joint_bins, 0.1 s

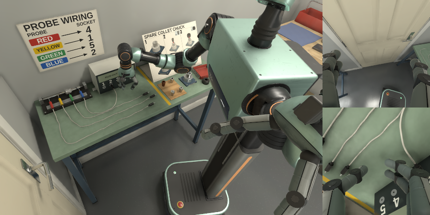R joints 11 27 100 28 -110 19, 462 -371 81, 0 0 -100, 97 -24 0, 31, tips 0 -25 145, 12 24 146, -12 23 146. L joints 72 110 137 -66 101 -40, 285 385 614, 71 18 -68, 23 -97 -3, 126, tips 0 75 145, 12 -74 147, -12 -74 147. Torso joints 839. Base. Camera 420 481 883, -13 -64 -76, -99 12 6

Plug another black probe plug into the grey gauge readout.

119 134 135 135 131 152 66 128 127 128 128 128 128 128 128 128 128 129 128 128 127 128 255 128 128 128 128 128 128 128 128 128 128 128 128 128
